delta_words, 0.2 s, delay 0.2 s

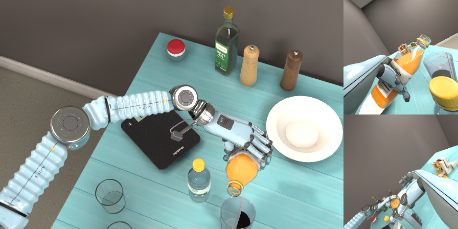R 51 956 203, -39 24 89, 92 1 40, 108, tips 16 23 126, 25 155 127, 7 155 127, -11 156 122, -28 156 103. L 121 1191 541, 9 97 -23, -92 17 35, 74, tips 16 -39 128, 24 -129 127, 6 -131 127, -11 -137 122, -27 -137 107. Camera 1363, -5 86 50, 100 6 0

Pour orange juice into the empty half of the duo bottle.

R left 1 near 1 tipaway 0 L down 7 away 4 tipaway 6 tipright 2 close 15t500492501i500509500m500506499r500501500l500500500
